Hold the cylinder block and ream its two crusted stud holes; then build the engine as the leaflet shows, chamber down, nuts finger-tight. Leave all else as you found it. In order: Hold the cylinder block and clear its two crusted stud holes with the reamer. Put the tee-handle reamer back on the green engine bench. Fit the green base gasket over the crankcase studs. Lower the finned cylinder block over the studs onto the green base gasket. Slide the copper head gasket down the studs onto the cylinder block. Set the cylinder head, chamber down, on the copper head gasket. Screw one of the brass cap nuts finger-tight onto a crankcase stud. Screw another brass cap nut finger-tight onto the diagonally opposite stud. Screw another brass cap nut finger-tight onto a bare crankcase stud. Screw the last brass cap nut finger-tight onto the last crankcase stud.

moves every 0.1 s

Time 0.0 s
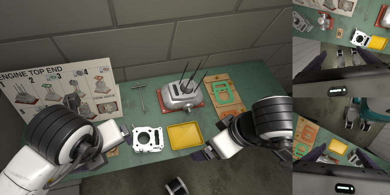C564 R553624268500600501414500449128e627558256 L473617261500600500586500551128e439564195

hold
R500498500 L500498500
R500492500e500492500 L500492500e500492500
R500485500e500484500 L500485500e500484500
R500479500e500479500 L500479500e500479500
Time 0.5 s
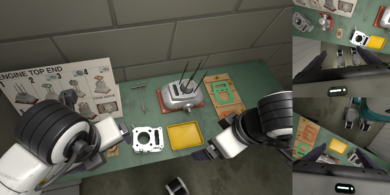C564 R553619268500600501414500449128e627554256 L473612261500600500586500551128e439560195

R500475500e500478499 L500475500e501478500
R500475500e500478499 L500475500e501478500
R500477500e500479499 L500477500e501479500
R500480500e500480500 L500480500e500480500
R500481500e500480500 L500480500e500480500
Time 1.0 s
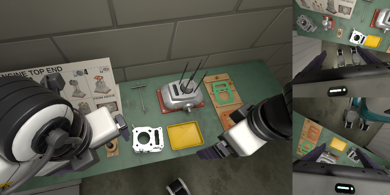C564 R553606268500600501414500449128e627543255 L473600261500600500586500551128e440548195

R500481500e500480501 L500481500e499480500
R500480500e500479500 L500480500e499480500
R500480500e500479500 L500480500e500480500
R500481500e500480500 L500481500e500480500
R500485500e500481502 L500486500e499481500
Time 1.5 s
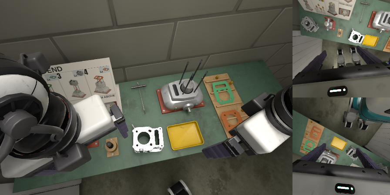C564 R553595268500600501414500449128e627532256 L473589261500600500586500551128e440537195

R500493500e500488502 L500493500e498488500
hold
hold
hold
hold
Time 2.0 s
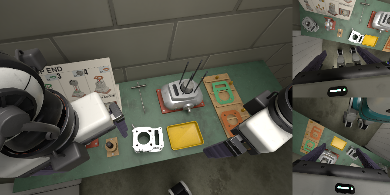C564 R553595268500600501414500449128e627529256 L473588261500600500586500551128e439534195

R500499500
hold
R501500502500502501500
R502500506501505502500
R502500509501508503500
R503500512501511505500
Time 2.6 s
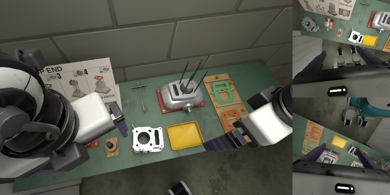C564 R554595271496600502410497457128e629530256 L473588261500600500586500551128e439534195

R504501516501514506500e515509495
R506502518501517507500e517510494
R506503520501519509500e520514494
R506505522500521510500e521517495
R507506524499522511500e521521496
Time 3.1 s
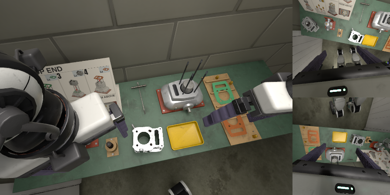C564 R557596282481598506402482490128e639537253 L473588261500600500586500551128e439534195

R507507524498524512500e522524497
R506509524497525513500e522528498
R503512523496525513500e521531499
R500515522494525514500e518534501
R496517521493525515500e515535502
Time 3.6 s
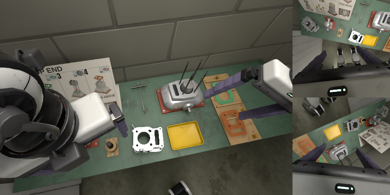C564 R559603294460591512417459537128e651554252 L473588261500600500586500551128e439534195

R491518519491524516500e512538505
R484520515489522516500e508541509
R477521511488520516500e503542512
R471520507487518515500e498541515
R464518502486516515500
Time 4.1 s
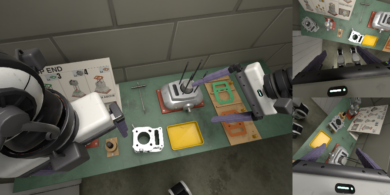C564 R547614301439578513453451573128e654576258 L473588261500600500586500551128e439534195

R457517497485513514500e487537521 Le500500501
R451515491484511514500e482537523
R443511484484508513500e476533527
R443510476484506511500e473526526
R444505471485504510500e470520525
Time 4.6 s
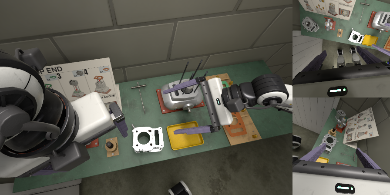C564 R519620293423564503476467591128e643594271 L473588261500600500586500551128e439534195

R445504465486501508500e466514526
R448502460487499506500e465509525
R452501456488498505500e464504523
R457502452489497503500e463498522
R463503451490496502500e463495519
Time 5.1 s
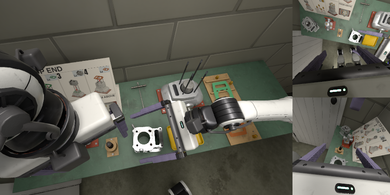C564 R492621271418555487475486596128e623598285 L473588261500600500586500551128e439535195

R469504452491495500500e465492517
R476506453493495499500e466489514
R481508455494495498500e469487512
R486509458495495498500e470485509
R491511462496496497500e472484507
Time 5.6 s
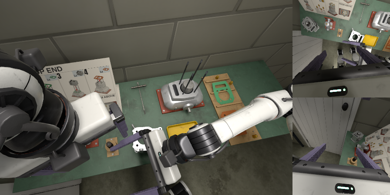C564 R480625246421555473467498594128e605592293 L473588261500600500586500551128e439534195

R495512467497496496500e474484505
R497512472497496496500e476485503
R499511476498497496500e481485503
R501510481499497497500e484488501
R502508485499497497500e489489501
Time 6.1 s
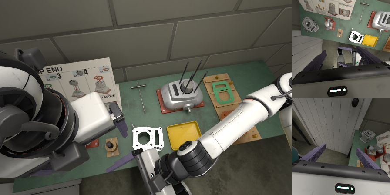C564 R479631233426559466461504592128e593584295 L473588261500600500586500551128e439535195

R502507489e489492499
R501505493500499498500e493495500
R501503496e496497500
Re498497500
hold
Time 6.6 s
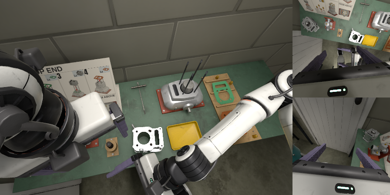C564 R479633230428560465460505591128e590581295 L473588261500600500586500551128e439535195

R500501500
hold
B500500499
B500500491
B500500477
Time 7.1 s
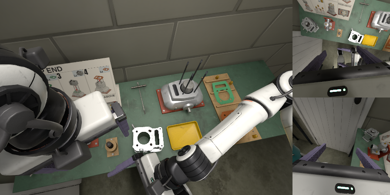C564 R480633231428560466462506592128e591581294 L475588262500600500587500550128e439535196

B500500461
R501500501 L502500501 B500500448
B500500438
B500500432
B500500429
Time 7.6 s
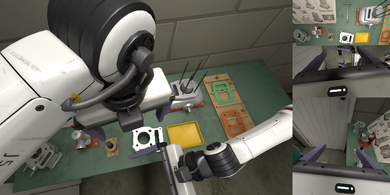C564 R494633244422560483483506598128e614581282 L496588275500600500596500529128e446535217

B500500430
B500500435
B500500444
B500500455
B500500468
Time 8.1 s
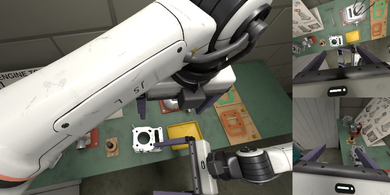C564 R510633253420560500504506600128e636581263 L518588283500600500600500508128e458535238

L499500500 B500500483
R499500500 L498500500 B505500496
B518500501
B534500501
B546500501
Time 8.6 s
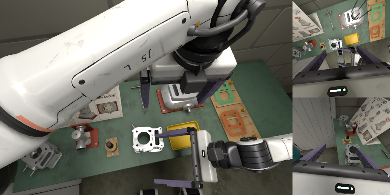C564 R510633263420560501506505600128e638581268 L518588293500600500600500507128e459535247

B551500500
B547500500
B536500500
B520500500
B505500504
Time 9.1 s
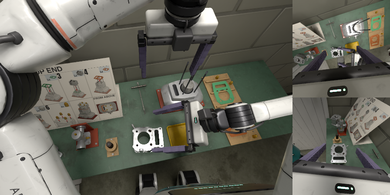C564 R509633283420560501505506600128e636581290 L517588313500600500600500507128e457535269

B498500516
B498500526
R499500500 B500500526
B500500514
R501500500
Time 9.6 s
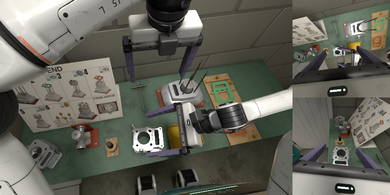C564 R503633279420560495498506600128e630581296 L510588310500600500599500514128e453535262

hold
hold
hold
hold
hold
L497511506500500500480
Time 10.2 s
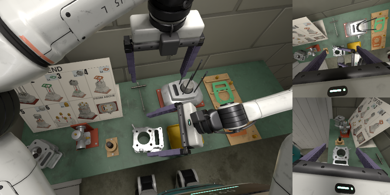C564 R504633279420560496499506600128e631581295 L510588310500600500599500514128e453535263

L494523513
L492534520500499500500
L491540523
L490543525500499500500e498519512
L489543525
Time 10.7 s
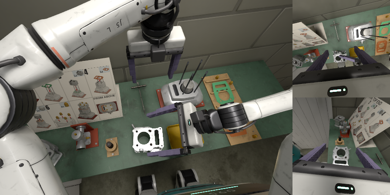C564 R504633279420560496499506600128e631581295 L506606320500600499599500515108e452543269

L490542525501499500500
L490542525501498500500
L489543525
L490543525
L490543524501499500500e507522512
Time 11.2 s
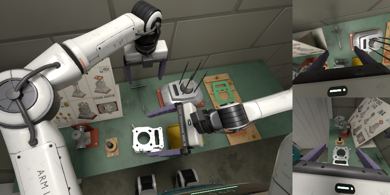C564 R504633279420560496499506600128e631581295 L501630334500600499599500517108e453557276

L490542524
L489542525501499500500
L490543525500499500500
L490543525
L490541524501499501500
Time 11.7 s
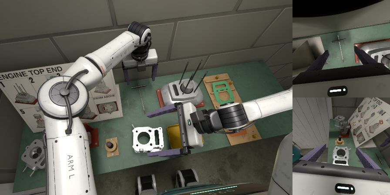C564 R504633279420560496499506600128e631581295 L495653347500600499598500518108e460572283

L491535520
L494526516501499500500
L497514510
hold
hold
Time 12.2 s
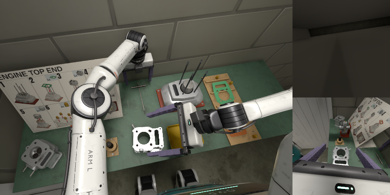C564 R504633279420560496499506600128e631581295 L493665354500600499598500520108e468583285

hold
R499514501501499500500 L498513499501499500500
R498529502503498500500 L498526498502498500500
R498541502504497501500 L498528498
R499545501504497501500e498530499 L499519500
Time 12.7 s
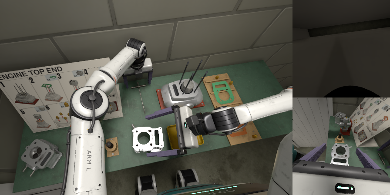C564 R503644280420560496496502600128e630589296 L492673354500600501598500522108e466586285

R500542500 L500510500
R500534500
R500527500500500500500
R500520500 L500500500
R500511500
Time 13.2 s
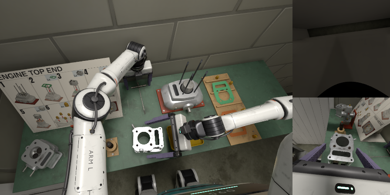C564 R503662280420560495494500600128e629602294 L492676354500600502598500522108e467588285

hold
R500500500
hold
R500500500500500500460 L500500500500500501473
R501500501500500500460 L501500500500501501500
R501500501500500500460 L501500501
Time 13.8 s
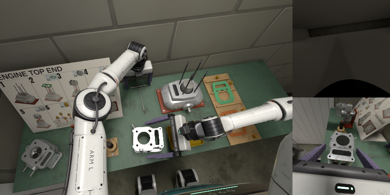C564 R503663280420560495494500600128e629602294 L492676354499600502598501521108e467588285

L500501501500501500500
R500500500500500499460 L500501500
R500500500500500499460
R500500500500500500490
R500500500500500500490 L500501500500500500497
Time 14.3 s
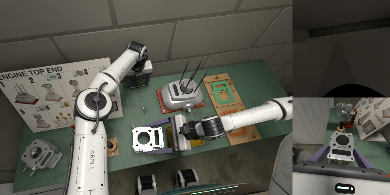C564 R503663280420560495494500600098e629602294 L492676354499600502598501520083e468588285

R500500500500500499490
hold
hold
L500490500
L501477499
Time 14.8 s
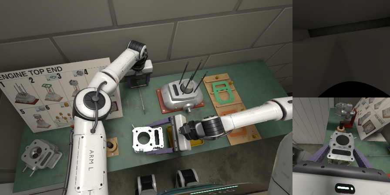C564 R503663280420560495494500600098e629602294 L492673354499600501598501520083e467587285

L502462494
L504453486e481463495
L506449481e479460491
L507451477e482463490
L508452475e484466488
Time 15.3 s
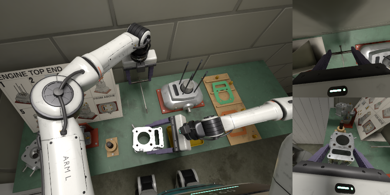C564 R503663280420560495494500600098e629602294 L495648345499600502598501520083e457569281

L508454476499499499500e487470488
L507465481497493497500
L505478487496486496500
L504485491495483496500
L505486491495482495500
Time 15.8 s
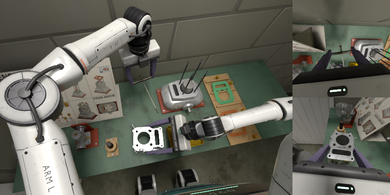C564 R503663280420560495494500600098e629602294 L498633336504600497592497540083e452559277

L505486491495482495500
L503486491496482496500
L503486492496482496500
R500498500 L504487492495483495500
R500490500 L504487492495483495500
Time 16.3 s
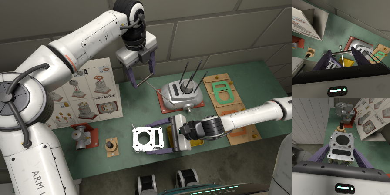C564 R503662280421561495494500600098e629602294 L500626332515599492573495568083e449557274

R497480502 L503487492495483496500e494493494
R486474510e488477509 L504486491495483496500e494492494
R478479519e479477511 L503486491494483496500e494494494
R478499520e478492508 L502487492493483496500
R484517515e483509503 L502487492494483496500
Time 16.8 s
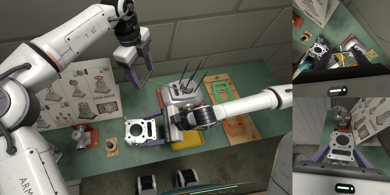C564 R495658287421562495494500600098e621593299 L501619327525596488546499589083e446554271

R493519507e491513500 L504486491494483496500
R499510502e498508499 L503486491494484496500
Re501504499 L503487491494484496500
L502487491493483496500
L502486491492483496500
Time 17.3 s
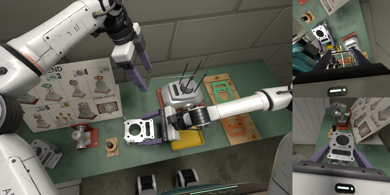C564 R494662288421561495494500600098e618597299 L502612323536592486516508598083e441551267

L501486491492484496500
L501486491492484496500
L501487491492484496500
L501487491492484496500
L501486490492484496500
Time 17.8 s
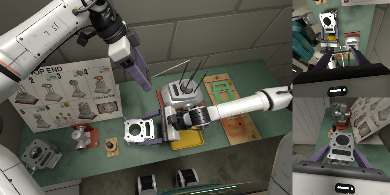C564 R494662288421561495494500600098e618597299 L503604318547587485487523596083e436550262

R500498500500500501500 L501486490491485496500e491494488
L500486491491485496500
L499487491491484496500
L498487490491484496500
L498487490490485496500
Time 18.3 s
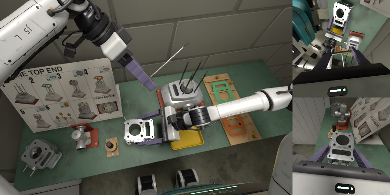C564 R494662289421561495494500600098e618597299 L502597313557581486462541583083e430548256

L499487491490487496500
L500492494494492497500
hold
hold
hold
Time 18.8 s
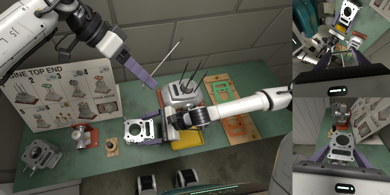C564 R494662289421561495494500600098e618597299 L502594311561578486455548575083e427548253

L499495495496494498500
L497489491491488496500
R500498499 L496486489490486496500
R500498499500500501500 L496487490490485496500e490497483
L496488490489485495500e490498482
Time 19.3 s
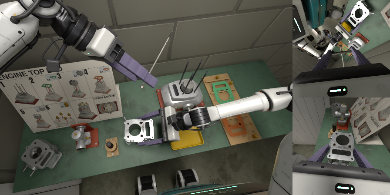C564 R494662288420560495494500600098e618597298 L500589306569572489444562554083e423547247

L495488489489486495500
L495488489488487495500
L494488490488487495500
L494489489488488495500
L493489489488488495500
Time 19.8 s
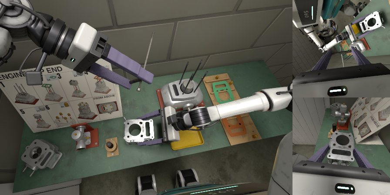C564 R494662288420560495494500600098e618597298 L497583301577563492440576524083e417549238

L493490489487488494500
L492490490487488494500e488512485
L491491489487488495500e488513484
L491491489487488495500
L490492489487489494500
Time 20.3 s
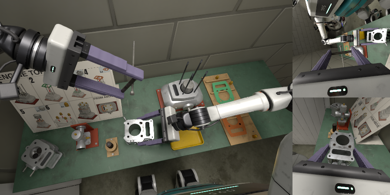C564 R494662288420560495494500600098e618597298 L492578295585553497447584490083e411554229

L489493490487490494500
L488495489486490493500e490518485
L488495489486490493500e490520484
L487496490486491493500
L487497491486491494500
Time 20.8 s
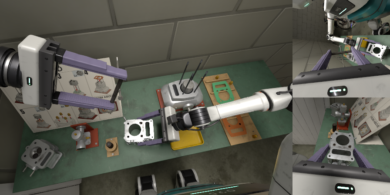C564 R494662288420560495494500600098e618597298 L485575290591542500462583458083e405563220

L487499492486491493500
L486501492486491493500
L486502492486491493500
L485502492485492493500
L485503493485493493500
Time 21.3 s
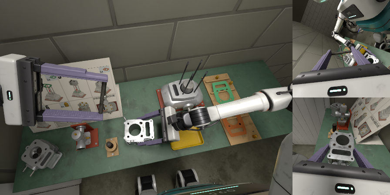C564 R494662288420560495494500600098e618597298 L477576286595531506481571432083e403572210

L485504494485494492500
L486505494485494492500
L486507495485493492500
L486507496485493492500
L485508496485493492500
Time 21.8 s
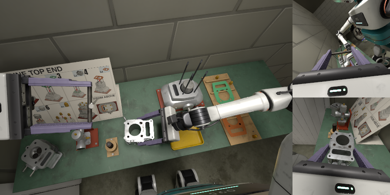C564 R494662288420560495494500600098e618597298 L469580284598519511500549413083e402581203

L485508496485495492500
L485509496485496491500
L486509497484496491500
L486510497484497491500
L486510498485497491500
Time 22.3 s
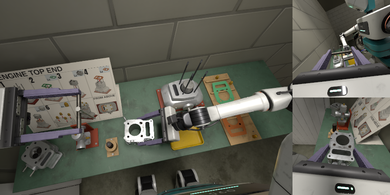C564 R494662288420560495494500600098e618597298 L461585282599507515513520403083e403587198

L486510499485496491500
L489508498487497493500e500501494
L492507499490498495500
L496504500495499497500
hold
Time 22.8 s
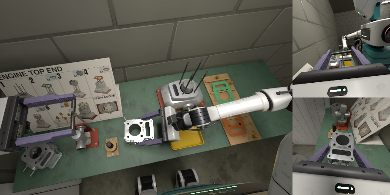C564 R494662288420560495494500600098e618597298 L456589282598500519519500402083e403588195

hold
L500499499500500500500
hold
L502500500500501500500
L511502500500505500500
L522505500500509500500
L533508500500514500500
